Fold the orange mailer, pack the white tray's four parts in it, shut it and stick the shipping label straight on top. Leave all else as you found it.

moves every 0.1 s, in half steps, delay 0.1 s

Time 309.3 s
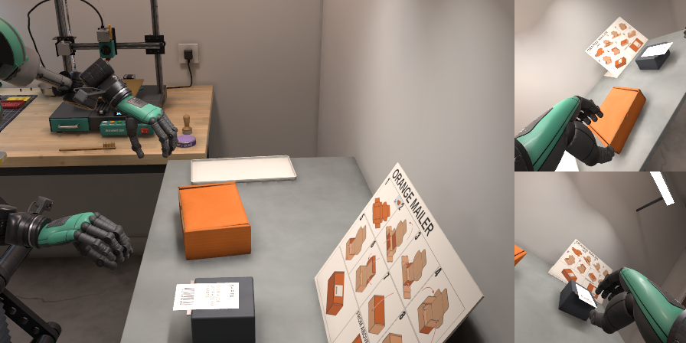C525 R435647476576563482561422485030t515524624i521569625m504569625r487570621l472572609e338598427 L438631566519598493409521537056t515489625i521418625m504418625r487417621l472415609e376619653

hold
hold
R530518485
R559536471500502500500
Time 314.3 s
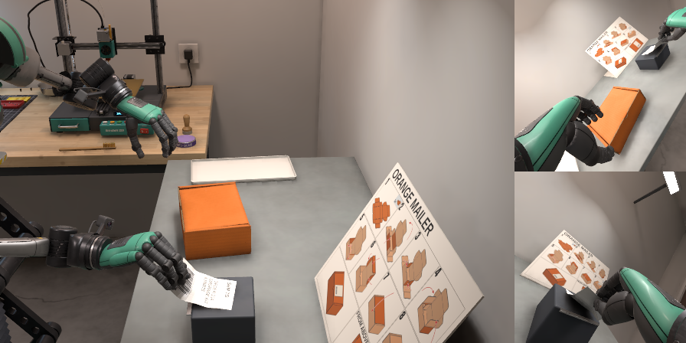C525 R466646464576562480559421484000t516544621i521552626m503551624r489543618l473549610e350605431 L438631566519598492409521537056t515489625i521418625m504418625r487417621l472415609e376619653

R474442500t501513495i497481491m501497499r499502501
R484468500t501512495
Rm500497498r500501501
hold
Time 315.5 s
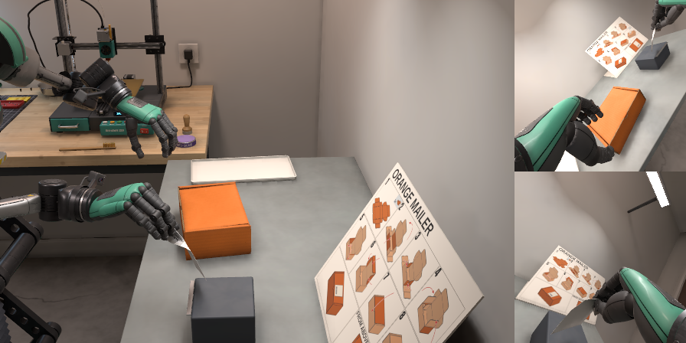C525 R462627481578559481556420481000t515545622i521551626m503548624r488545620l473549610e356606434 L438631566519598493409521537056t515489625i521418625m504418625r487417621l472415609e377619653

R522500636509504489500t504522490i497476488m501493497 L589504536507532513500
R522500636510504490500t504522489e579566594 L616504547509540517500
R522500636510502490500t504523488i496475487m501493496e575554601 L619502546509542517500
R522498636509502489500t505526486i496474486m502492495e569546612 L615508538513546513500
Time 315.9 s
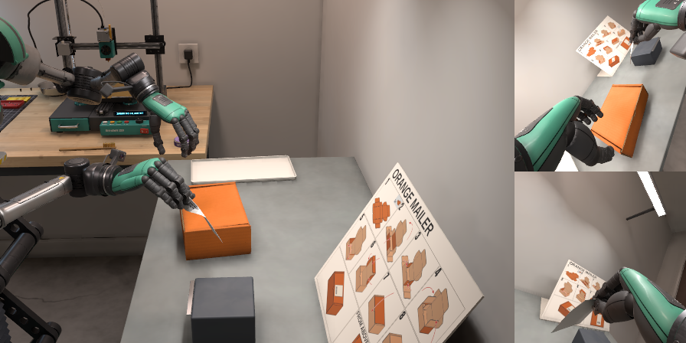C525 R466627505581555482551418475000t515545622i522550626m503548624r488544619l473549610e368618447 L453632572511599495416511553056t515489625i521418625m504418625r487417621l472415609e381615653

R521502634509502489500e560540620 L605516522516550505500
R521500634509504489500t505527485i496473485m501491495r501499500e554528625 L584526498519554495500
R519506627509504489500e544520625 L562534477523554487500
R511530601507502488500t502521490i496478489m498493496r500500501e523518603 L542540464523554480500
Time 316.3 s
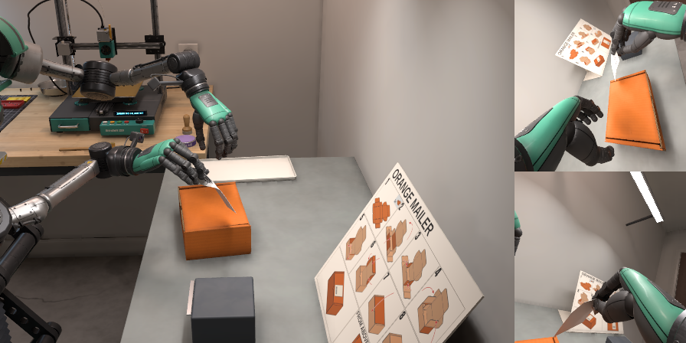C525 R471627532585550483544416468000t517544622i522550626m507548624r488544619l473549610e381626471 L474635578505600504438500578056t515489625i521418625m504418625r487417621l472415609e392609643

R504556569506500487500t502520491i496479490m498494497 L531538461522550479500
R497566533504500488500i496477488m499493496 L517526472514532486500
R495556509502500491500t503518492i496478489m500494497
R496532499501500496500 L501500498501502498500
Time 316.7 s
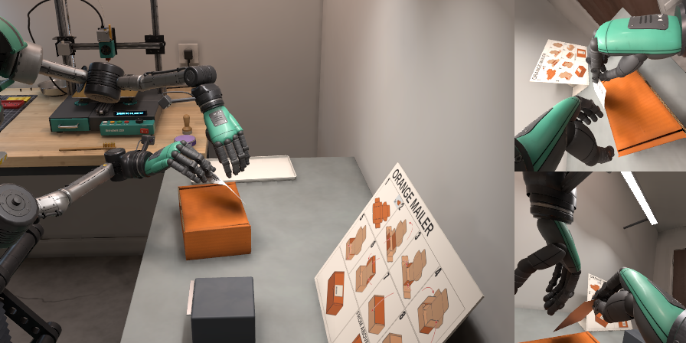C525 R472636548588544484536414464000t516545622i522550626m505548624r488544620l473549610e383630488 L481642571520597515466493594056t515488625i521418625m504418625r487417621l472415609e398608633

hold
hold
hold
R495498496513502503500t504520491i496477488
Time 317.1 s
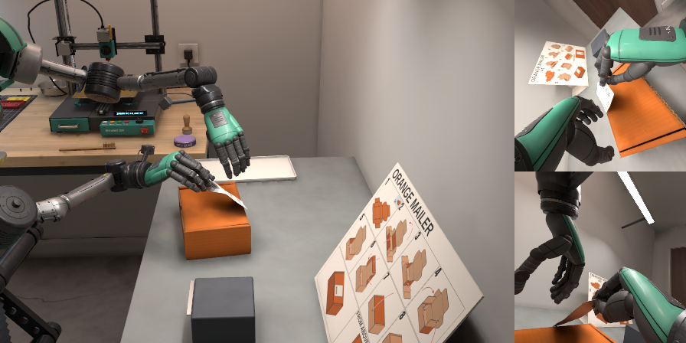C525 R472640548589542484534413464000t515544622i522550626m504548624r488544620l473549610e382631489 L482642571521597515467493594056t515488625i521418625m504418625r487417621l472415609e398608633

R490496497527504504500t504521490i496476488r500499499
R484500500536506506500
R484508500536506506500t505522489i496475487m501493496e489512507
R488514498525504504500t505523489
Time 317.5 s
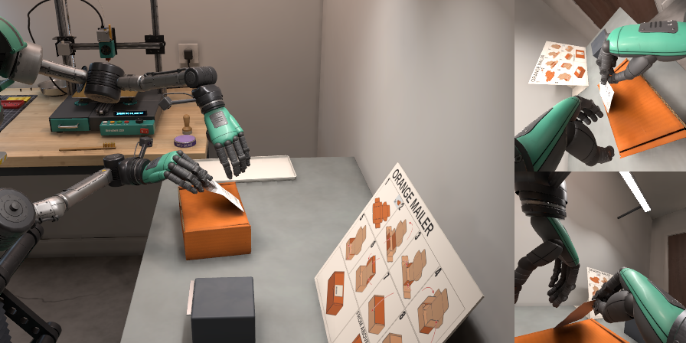C525 R470641548587547490536423447000t515544623i522550626m504547624r488543619l473549610e379634490 L482642571521597515467493594056t515488625i521418625m504418625r487417621l472415609e398608633

R496516499t505524488
R498514499
R500512500500500500500
hold
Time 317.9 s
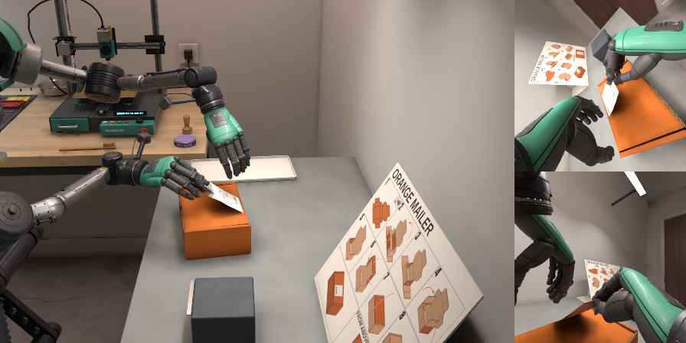C525 R469644548587549492536428441000t516544623i522550626m505548625r488543619l473549610e378635491 L482642571521597515467493594056t515488625i521418625m504418625r487417621l472415609e398608633

hold
Ri496474486
hold
L499502494
R496500499 L502512468
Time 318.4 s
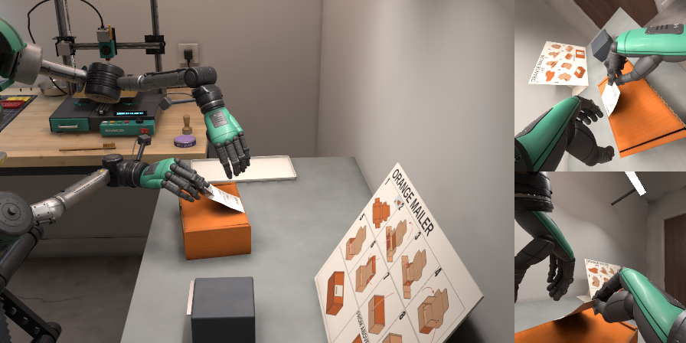C525 R469644548587549492536428441000t516544623i522550626m505548625r488543619l473549610e378635491 L482642571521597515466493594056t515488625i521418625m504418625r487417621l472415609e398608633

R493500499 L505524443
R491500498 L507536439
R493500497 L506540454
R491500498 L502528476
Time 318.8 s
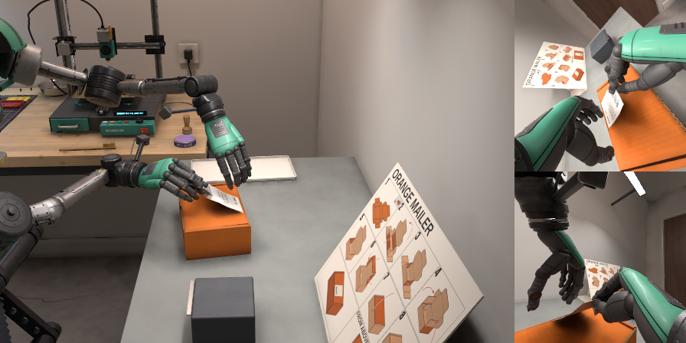C525 R468644548587549492536428441000t516544623i522550626m505548625r488543619l473549610e378635490 L483648561520597515467493594056t515488625i521418625m504418625r487417621l472415609e400609624

R490500500 L501510493
hold
hold
hold
